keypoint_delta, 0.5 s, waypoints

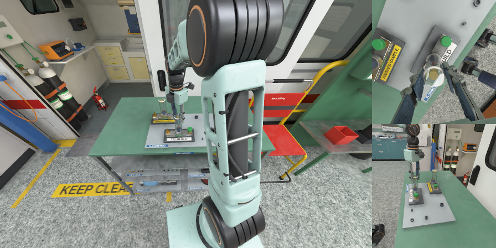R -43 460 501, 0 100 0, 74 0 -68, 41. Camera 629, 0 71 70, 100 0 0

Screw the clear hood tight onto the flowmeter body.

R500501500556500512444500487
